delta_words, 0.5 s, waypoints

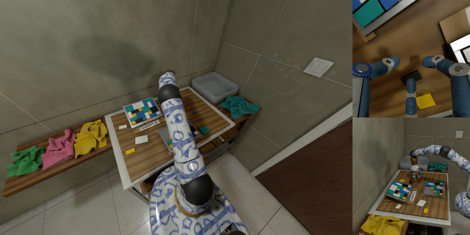R -29 621 669, 5 100 -7, -87 8 48, 42, tips 0 -29 147, 25 15 146, -26 15 147. Base. Head -30 48. Camera 709, 0 74 67, 100 0 0

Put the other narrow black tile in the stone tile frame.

R left 6 down 36 away 62 tipaway 4 ccw 1 tipleft 2 open 1t500500500i500500500m500500500 E501500
